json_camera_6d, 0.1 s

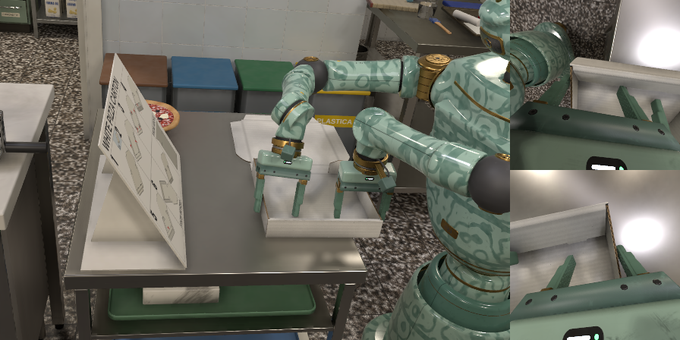R 47 84 1246, -16 98 14, -97 -12 -22, 76. L 226 95 1239, -6 85 53, -100 -4 -5, 86. Base. Camera 1578, 10 -85 -51
{"right": {"position": [0.047, 0.084, 1.246], "rotation": [0.200, 0.173, -0.964, -0.967, -0.125, -0.223], "gripper": 0.076}, "left": {"position": [0.226, 0.095, 1.239], "rotation": [0.020, 0.529, -0.848, -0.998, -0.039, -0.047], "gripper": 0.086}, "base": [0.000, 0.000, 0.000]}

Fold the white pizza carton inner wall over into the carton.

{"right": {"position": [0.046, 0.096, 1.252], "rotation": [0.205, 0.186, -0.961, -0.963, -0.138, -0.232], "gripper": 0.077}, "left": {"position": [0.225, 0.109, 1.240], "rotation": [0.115, 0.534, -0.838, -0.993, 0.043, -0.109], "gripper": 0.086}, "base": [0.000, 0.000, 0.000]}
